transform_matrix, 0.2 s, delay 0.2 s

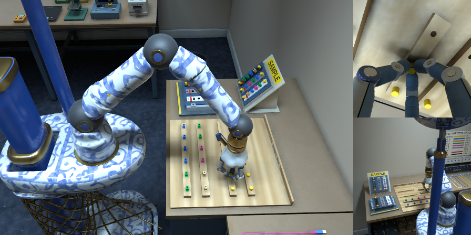R 544 -72 41, 0 0 -100, 100 1 0, 8, tips 0 -12 147, 9 6 147, -12 7 147. Base. Camera 349 -694 962, 0 70 -71, 100 -1 -1
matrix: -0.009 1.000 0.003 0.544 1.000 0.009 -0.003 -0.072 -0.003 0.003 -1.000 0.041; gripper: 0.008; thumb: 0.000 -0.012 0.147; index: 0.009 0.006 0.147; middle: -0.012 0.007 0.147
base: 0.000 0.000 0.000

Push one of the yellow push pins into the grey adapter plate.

matrix: -0.009 1.000 0.003 0.544 1.000 0.009 -0.004 -0.071 -0.004 0.003 -1.000 0.060; gripper: 0.000; thumb: 0.000 -0.001 0.140; index: -0.005 -0.003 0.137; middle: 0.003 -0.001 0.138
